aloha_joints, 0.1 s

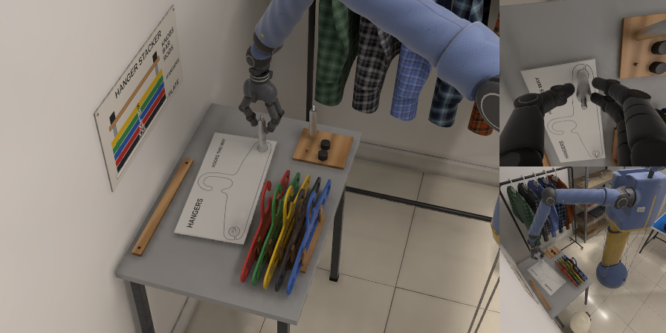R joints -5 102 -92 74 7 27 -19, 36 -1071 897, 0 1 -100, -38 93 1, 28, tips 0 -26 177, 15 25 178, -15 25 178. Torso joints 925. Base. Camera 1211 302 2504, -45 -55 -71, -75 66 -3
[-0.085, 1.777, -1.598, 1.294, 0.125, 0.479, -0.337, 0.19, 0.000, -0.026, 0.177, 0.015, 0.025, 0.178, -0.015, 0.025, 0.178, 0.925, 0.000, 0.000, 0.000]

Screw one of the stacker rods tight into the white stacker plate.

[-0.178, 1.778, -1.540, 1.298, 0.164, 0.470, -0.758, 0.19, 0.000, -0.026, 0.177, 0.015, 0.026, 0.178, -0.015, 0.025, 0.178, 0.925, 0.000, 0.000, 0.000]
